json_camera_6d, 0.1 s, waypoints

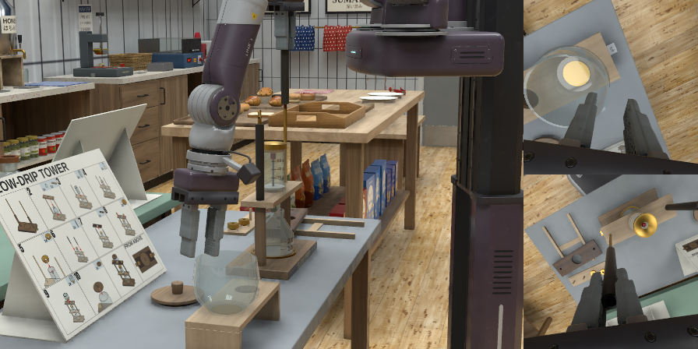R 53 -294 1872, 1 98 18, -53 16 -83, 17. L -97 115 1300, -10 99 10, -79 -2 -62, 34. Base. Camera 527, -1 -98 -18
{"right": {"position": [0.053, -0.294, 1.872], "rotation": [0.848, 0.089, -0.523, -0.530, 0.157, -0.833], "gripper": 0.017}, "left": {"position": [-0.097, 0.115, 1.300], "rotation": [0.609, 0.145, -0.780, -0.787, -0.019, -0.617], "gripper": 0.034}, "base": [0.000, 0.000, 0.000]}

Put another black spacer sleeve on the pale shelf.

{"right": {"position": [0.053, -0.264, 1.877], "rotation": [0.845, 0.093, -0.527, -0.535, 0.152, -0.831], "gripper": 0.008}, "left": {"position": [-0.096, 0.115, 1.300], "rotation": [0.609, 0.145, -0.780, -0.786, -0.019, -0.617], "gripper": 0.034}, "base": [0.001, 0.000, -0.001]}
